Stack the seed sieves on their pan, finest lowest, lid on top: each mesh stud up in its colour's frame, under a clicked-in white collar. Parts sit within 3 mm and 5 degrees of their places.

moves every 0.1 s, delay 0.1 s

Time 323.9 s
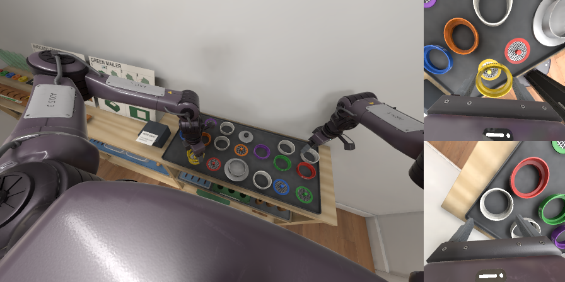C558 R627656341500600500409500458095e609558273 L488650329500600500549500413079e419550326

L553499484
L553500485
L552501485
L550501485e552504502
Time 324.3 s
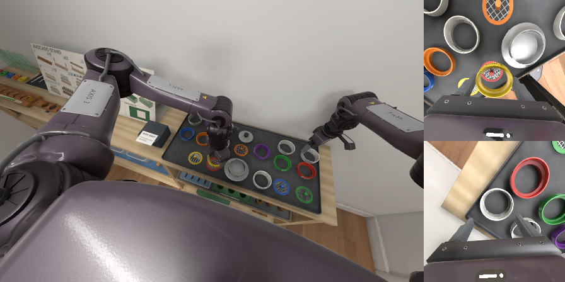C558 R627656341500600500409500458095e609557273 L512651323500600499549500413079e442552333

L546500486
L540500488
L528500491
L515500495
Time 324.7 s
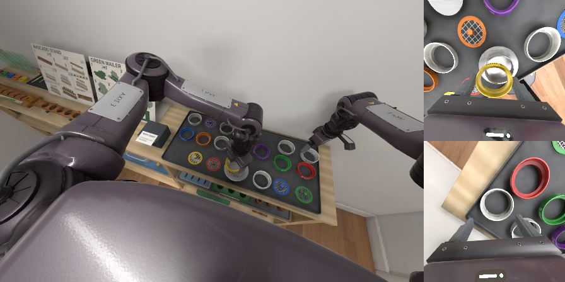C558 R627656341500600500409500458095e609557273 L531651317500600499549500413079e463554333

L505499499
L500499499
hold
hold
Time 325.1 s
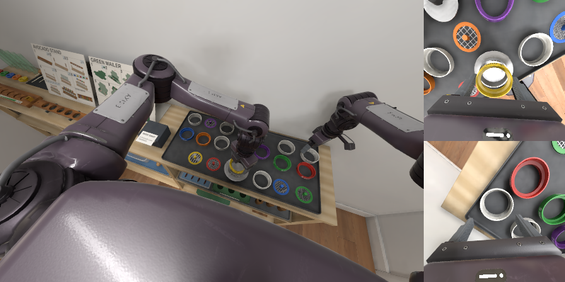C558 R627656341500600500409500458095e609557273 L534651316500600499549500413079e467555332

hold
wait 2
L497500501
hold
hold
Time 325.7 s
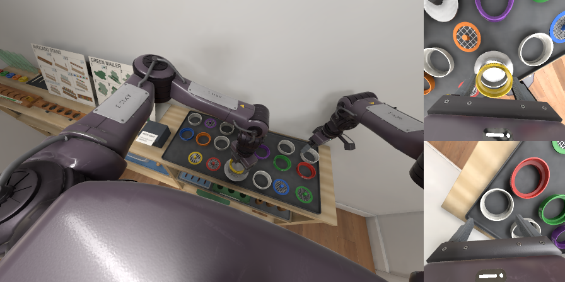C558 R627656341500600500409500458095e609557273 L534651317500600500549500413079e467555332

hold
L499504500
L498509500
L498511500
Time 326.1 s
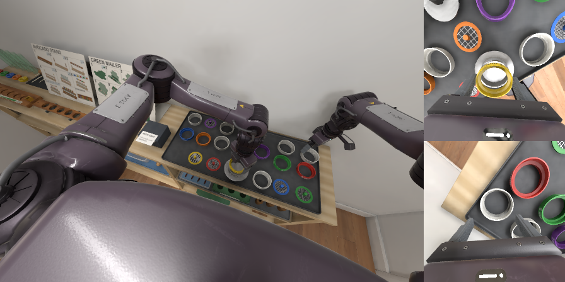C558 R627656341500600500409500458095e609557273 L534652317500600500549500413079e467555332

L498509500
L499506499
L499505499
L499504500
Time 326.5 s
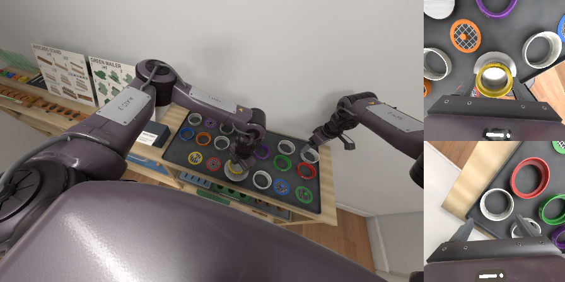C558 R627656341500600500409500458095e609557273 L533656317500600499549500413079e467558332

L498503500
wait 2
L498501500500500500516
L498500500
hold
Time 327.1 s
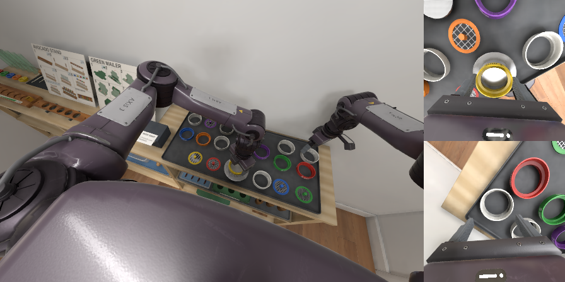C558 R627656341500600500409500458095e609558274 L534657317500600500549500413079e468558332

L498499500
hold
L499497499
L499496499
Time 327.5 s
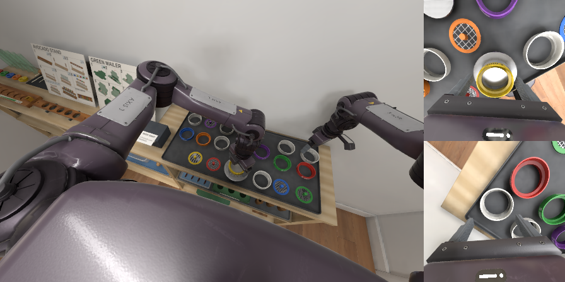C558 R627656341500600500409500458095e609558273 L533657317500600499549500413095e468558331

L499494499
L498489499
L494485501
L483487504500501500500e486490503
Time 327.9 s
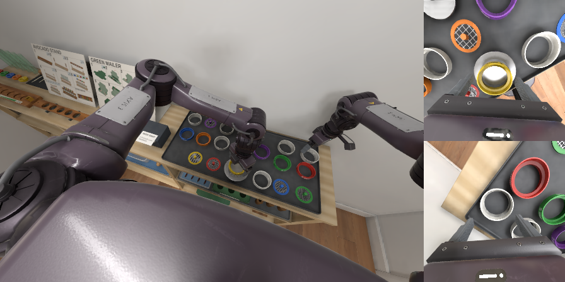C558 R627656341500600500409500458095e609557273 L533655317500600500549500413095e467557332

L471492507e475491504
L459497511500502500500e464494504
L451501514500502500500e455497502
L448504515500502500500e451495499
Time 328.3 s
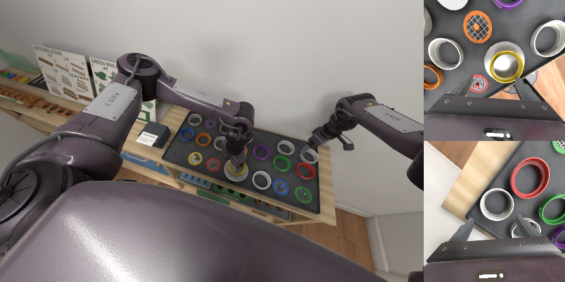C558 R627657341500600500409500458095e609558274 L522652321500600500548500412095e455554334

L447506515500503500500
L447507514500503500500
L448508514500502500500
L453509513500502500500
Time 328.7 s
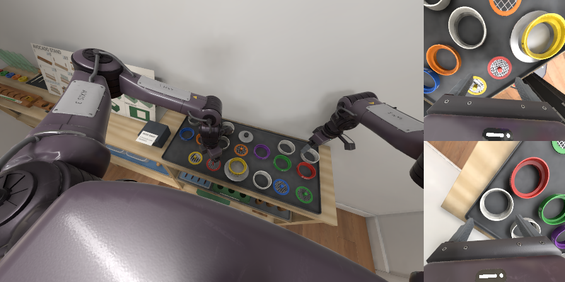C558 R627656341500600500409500458095e609557273 L499653327500600500544500410095e433552331

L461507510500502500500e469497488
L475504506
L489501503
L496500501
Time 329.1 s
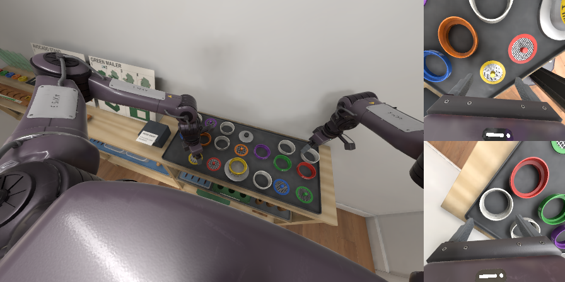C558 R627656341500600500409500458095e610557273 L483656332501600500542499409095e419551326

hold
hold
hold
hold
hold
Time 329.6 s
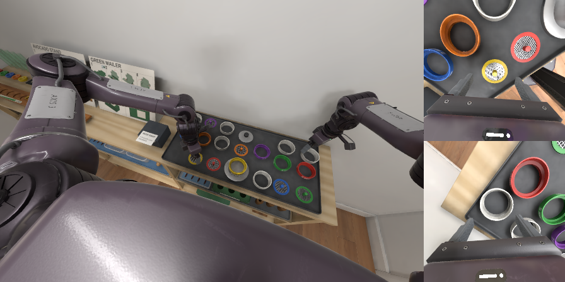C558 R627656341500600500409500458095e610557273 L482657333500600500542500409095e418551325

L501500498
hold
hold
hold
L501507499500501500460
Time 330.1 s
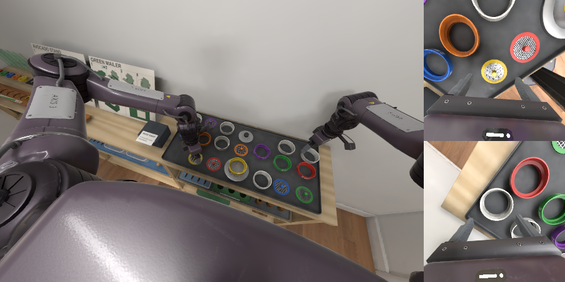C558 R627656341500600500409500458095e609557273 L482657333500600500542500409095e418551325

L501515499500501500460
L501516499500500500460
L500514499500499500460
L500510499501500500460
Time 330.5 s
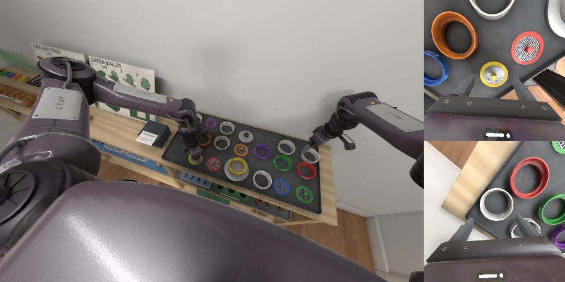C558 R627656341500600500409500458095e609557273 L483662332500600499542499409077e420554326

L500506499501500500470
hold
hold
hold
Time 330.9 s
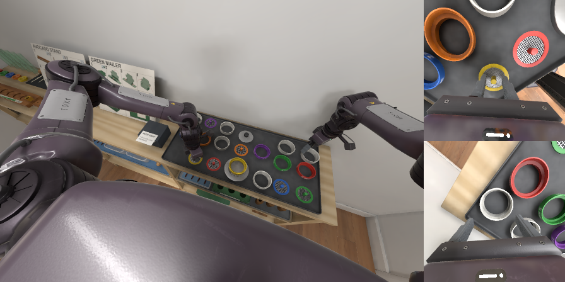C558 R627656341500600500409500458095e610557273 L483665332500600500542500409032e421555327

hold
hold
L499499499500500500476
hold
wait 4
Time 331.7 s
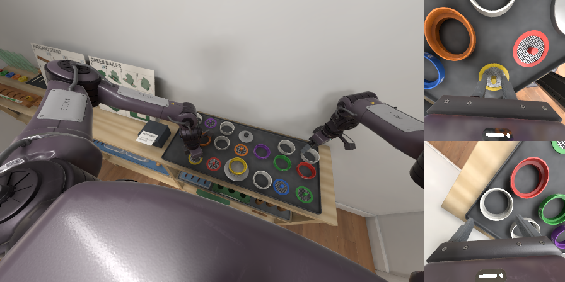C558 R627656341500600500409500458095e610557273 L483665332500600500542500409024e421555327

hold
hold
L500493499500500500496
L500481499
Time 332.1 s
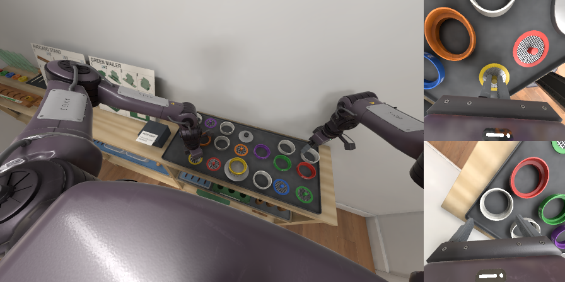C558 R627656341500600500409500458095e609557273 L483665332500600500542500409012e421555327

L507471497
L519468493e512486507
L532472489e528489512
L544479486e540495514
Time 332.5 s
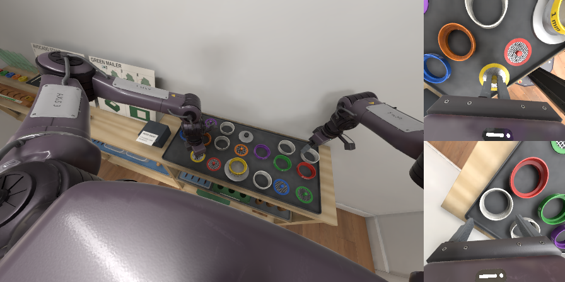C558 R627656341500600500409500458095e610558273 L489653331500600500542500409012e422551327

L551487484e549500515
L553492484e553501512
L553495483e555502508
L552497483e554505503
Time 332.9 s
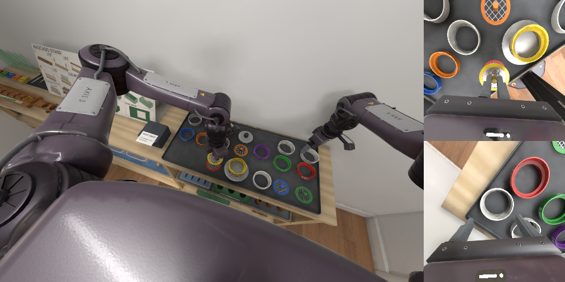C558 R627657341500600500409500458095e609558273 L510648324499600500542500409012e441550333

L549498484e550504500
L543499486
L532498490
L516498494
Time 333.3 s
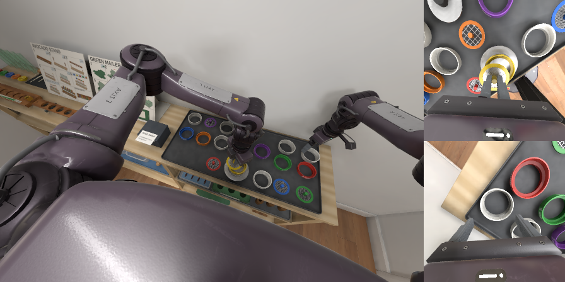C558 R627655341500600500409500458095e609557273 L531646318499600500542500409012e463550333

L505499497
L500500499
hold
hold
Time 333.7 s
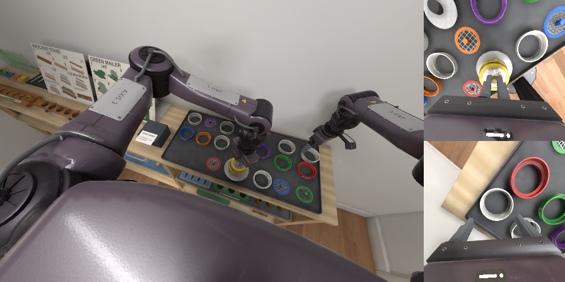C558 R627655341500600500409500458095e610557273 L534646317500600500542500409012e468551332

hold
hold
hold
L497499500
hold
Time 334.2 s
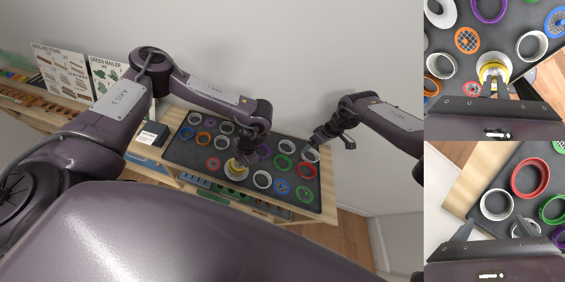C558 R627655341500600500409500458095e609557273 L534646317500600500542500409012e467551332

hold
hold
R499499497500492500500 L499506498
R499500495500484500500 L498511498
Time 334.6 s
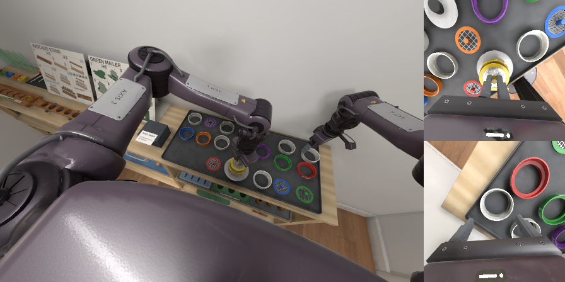C558 R627655341500600500409500458095e609557273 L534646317500600500542500409012e467551332

R499500495500481500500 L498512498
R499500495500481500500 L498510499
R499499495500481500500 L499508499
R499499495500481500500 L499506499
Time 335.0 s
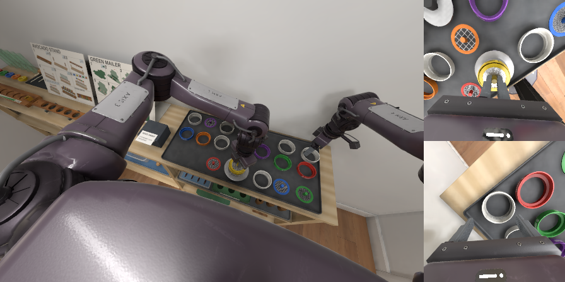C558 R627656339500600500423500436095e610556272 L534651317500600500542500409012e468554332

R499500495500481500500 L499504500
R499500495500481500500 L499503500
R499500495500481499500
R499500496500481499500
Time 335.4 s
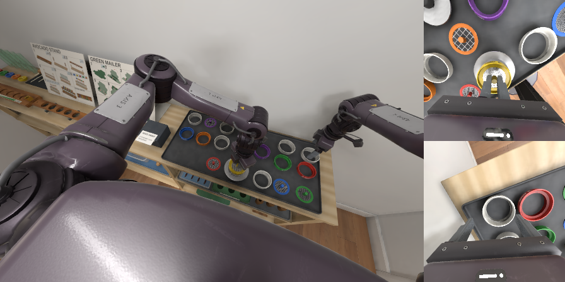C558 R628656338500600500445500416095e612554271 L534653317500600500542500409012e468555332

R499501495500481500500
R499500495500482500500
R500500495500481500500
R500500496500481500500e499505500
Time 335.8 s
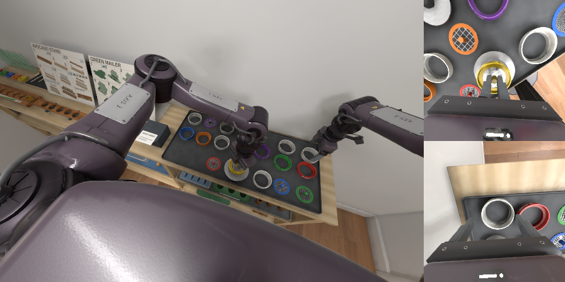C558 R628657336500600500472500404095e613552270 L534653317500600500542500409012e468555332

R499502496500481500500e500509501
R499504495500482500500e499505501
R499505496500483500500
R499505497500485500500
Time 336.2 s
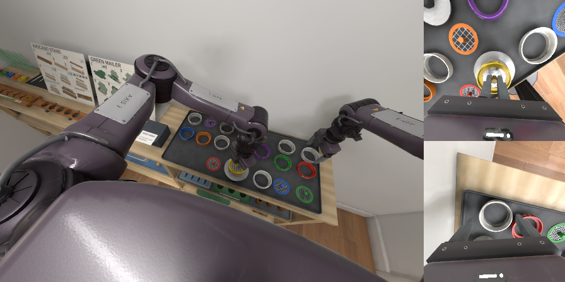C558 R628658335500600500500500400095e614554269 L534653317500600500542500409012e468555332

R499508497500490500500e496509502
R499510498e496514502
R499509498500499500500
R499506499
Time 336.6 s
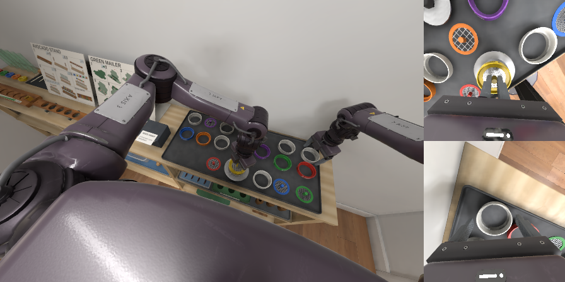C558 R628662334500600500516500401095e613556269 L534653317500600500542500409012e468555332

hold
R498500499
hold
hold
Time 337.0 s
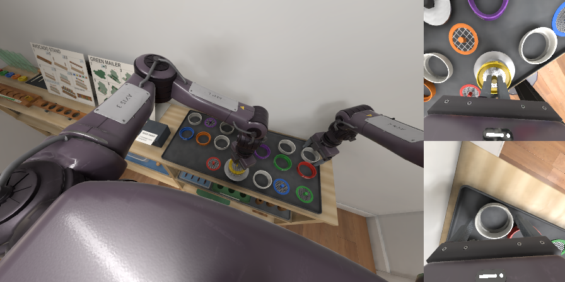C558 R628664334500600500516500401095e613557270 L534653317500600500542500409012e468555332

hold
hold
R499499500
R498499501
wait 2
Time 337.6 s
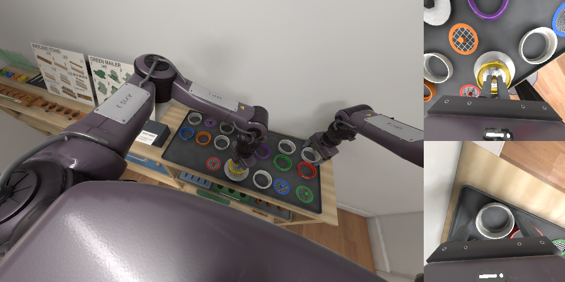C558 R628664335500600500516500401095e612557270 L534653317500600500542500409012e468555332

hold
R499498499500500500476 L498501499500500500540
L498501499500500500540
L498500499500500500540
L498499499500500500540
L499498500500500499540
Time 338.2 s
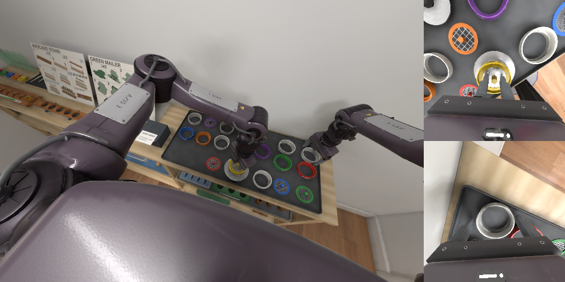C558 R628664334499600500516500401093e612557270 L533653317500600500542500409032e468555332

L499497500500500499540
L499496499500500500540
L498494500500500500540
R499497498 L496488502500500500532
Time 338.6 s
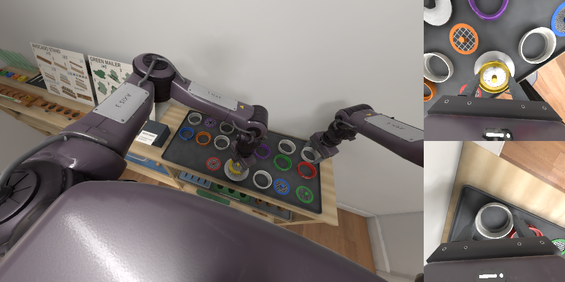C558 R628664334499600500516500401079e612557270 L534652317500600500542500409070e467554332

R498493498 L490483506
R498485499 L479485514
R497478498 L468490523e468488504
R490476497 L460497529
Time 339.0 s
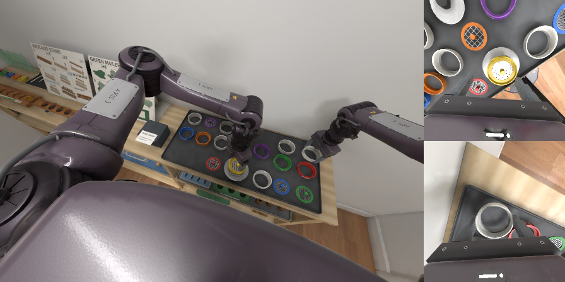C558 R628660334500600500516500401079e613555269 L527646322500600500542500409095e461551333

R480478495 L457502532
R469482493 L456506533
R459485492 L456507534
R451488490500500500500 L456508534
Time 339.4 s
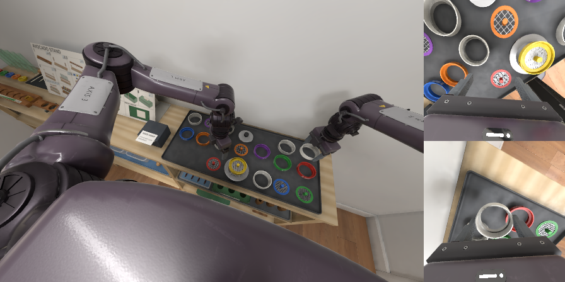C558 R618651332500600500516500401079e617550265 L509648336500600499542499409095e444549333

R447490489 L456508533e471498493
R445493489 L456508533e474498493
R445494489e492497510 L457508533e477499493
R445495489 L456509533e481502493
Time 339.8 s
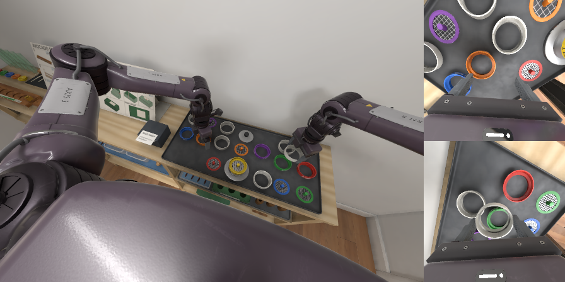C558 R595647328500600500516500401079e618548264 L490651351500600499542499409095e429548330

R445496490 L458508533e486503494
R445497489 L462507529e489501496
R446496489 L468505524
R446496489 L480503515
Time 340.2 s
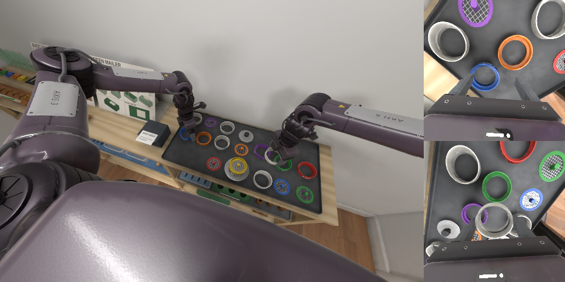C558 R571646324500600500516500401079e614547269 L473655365500600499542499409095e421549327

R446498488 L491502506
R447498489
R450498490e472502522 L500499499e504501501
R457500490e471493520
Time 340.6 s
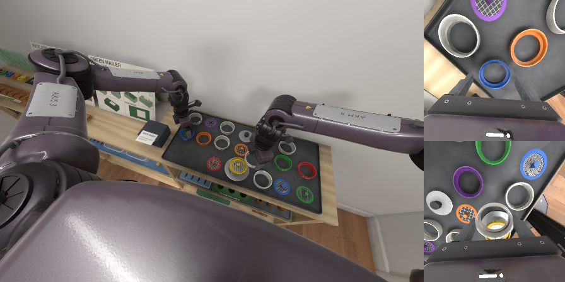C558 R547645320500600500516500401079e605549278 L469656368500600499542499409095e420549326

R465501492e475493516
R478501495
R490501497
R497501498
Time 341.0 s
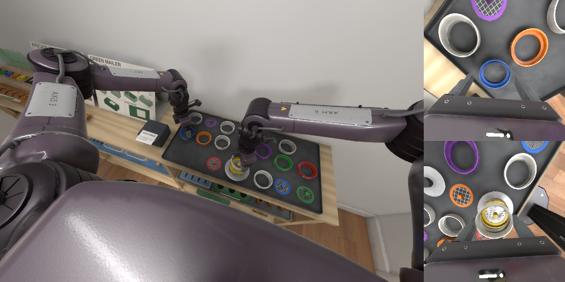C558 R535645317500600500516500401079e595547285 L469655368500600499542499409095e420549326

hold
hold
hold
hold
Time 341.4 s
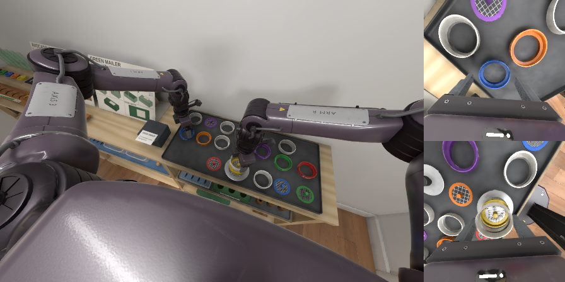C558 R534645317500600500516500401079e594547285 L469655368500600500542500409095e420549326

hold
R502499499
R503500498 L502498498
hold
hold
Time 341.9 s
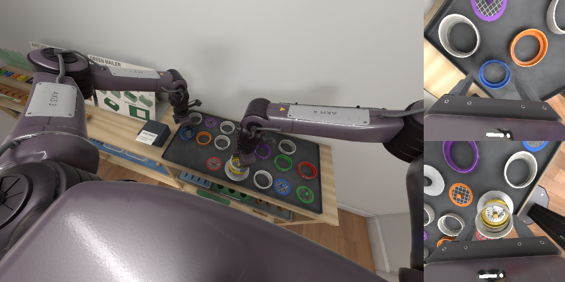C558 R534645317500600500516500401079e594547285 L469655368500600499542500409095e420549326

R500499499
hold
R500501499 L500503499e506498504
R500507497 L500511498e508503504
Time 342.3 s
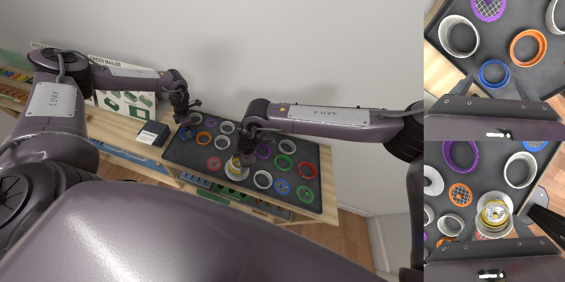C558 R534646317500600500516500401079e594548285 L470656368500600500542500409095e420549326

R500511497 L500516498
R501511497 L500516498
R501508499 L500511499
R501508499 L501507499
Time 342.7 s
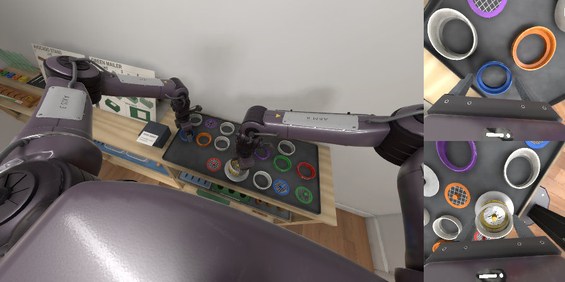C558 R534652316500600500516500401079e594551286 L469664368500600499542499409095e422553327

R500509498 L501503499
R501508498 L500501498
R501510497
R501511497
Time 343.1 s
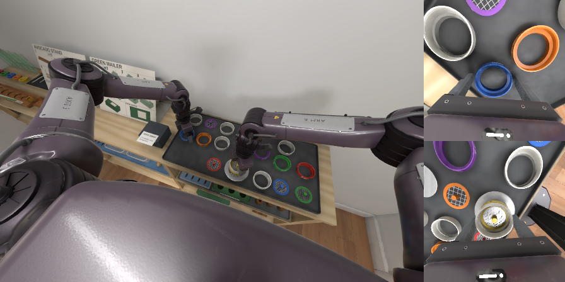C558 R534654317500600500516500401079e593553286 L469666368500600500542500409095e423555328

R500508498
R500503498
R500501498
R500500498
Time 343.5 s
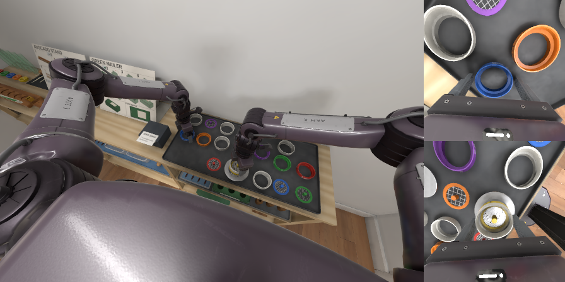C558 R534654317500600500516500401079e593553286 L469666368500600499542500409095e423555328

hold
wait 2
R500500498500500500516 L500499499500500500477
R500499498
hold
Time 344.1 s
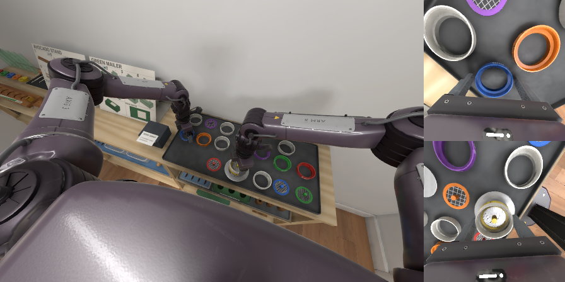C558 R534654316500600500516500401079e593553286 L469666368500600499542499409095e423554327

R501498499
R501497499
hold
R500497499
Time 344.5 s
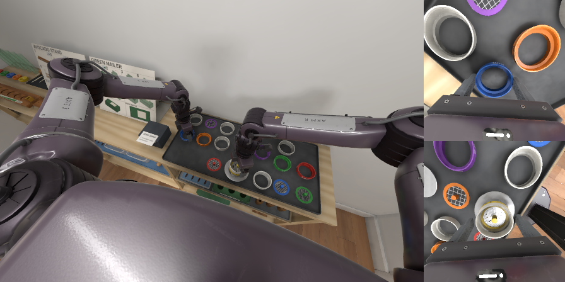C558 R534653316500600500516500401095e594552286 L469666368500600499542499409080e423554327

R501494499
R501488498 L501496499
R505485497 L501493498
R516487492500499500500 L501485498
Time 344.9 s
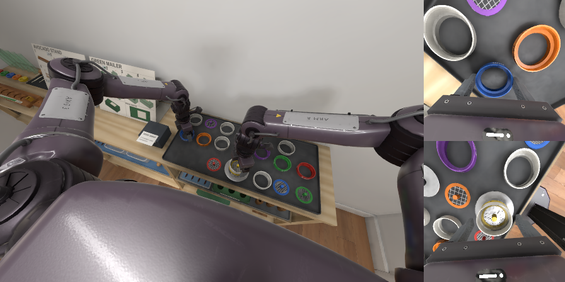C558 R534651316500600500516500401095e594551285 L469666368500600499542499409080e423554327

R530491486500498500500 L503479497
R542497481500498500500 L509475493
R549502479500498500500e535496471 L515475487
R551508478500498500500e535496467 L523479481e506489503
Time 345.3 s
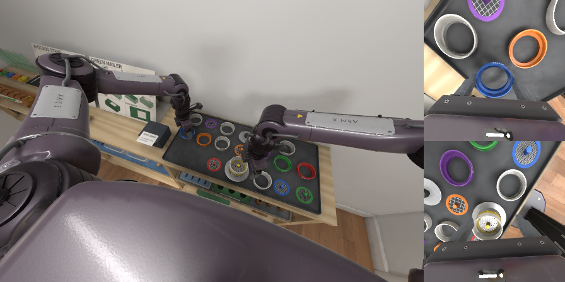C558 R546647311500600500518500402095e605548278 L471658367500600500542499409080e421551326

R550512478500497500500 L531483475
R550514479500497500500 L538486470
R549515479500498500500 L541489466
R543515480500498500500 L543490465
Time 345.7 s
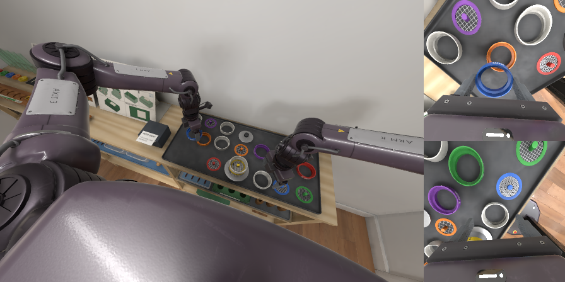C558 R568651303500600500522500403095e620547262 L484649357500600500542500409080e424547328

R536513484e513501474 L543491465e530498510
R523508490500499499500 L543493465
R511503496 L543494465
R503501498 L542495465
